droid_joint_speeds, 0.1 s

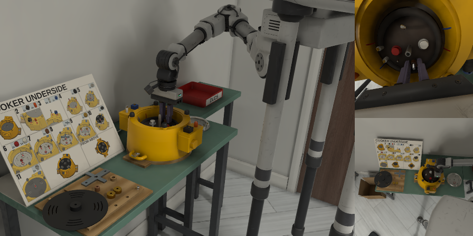R joints 28 104 -102 131 -87 72 -4, 533 209 867, 0 0 -100, 96 27 0, 18. Torso joints 642. Base. Camera -462 1044 1447, 68 -61 -41, -65 -76 4

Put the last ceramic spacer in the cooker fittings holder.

[0.00, 0.00, 0.00, 0.00, 0.00, 0.00, 0.00, 1.00, 0.000, 0.000, 0.000, 0.00]
